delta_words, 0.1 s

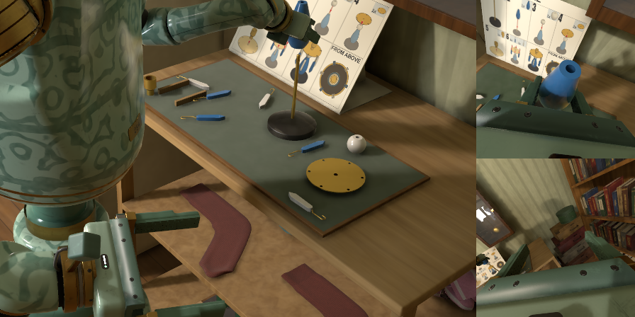R -18 572 635, 95 7 29, 27 25 -93, 110. L 167 690 1504, 49 57 66, 80 1 -60, 52. Base. Camera 1656, 2 56 83, 100 -4 0

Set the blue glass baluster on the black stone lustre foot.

R left 1 tipaway 0 L right 2 down 7 near 4 ccw 1 tipright 1 close 10 B500500500
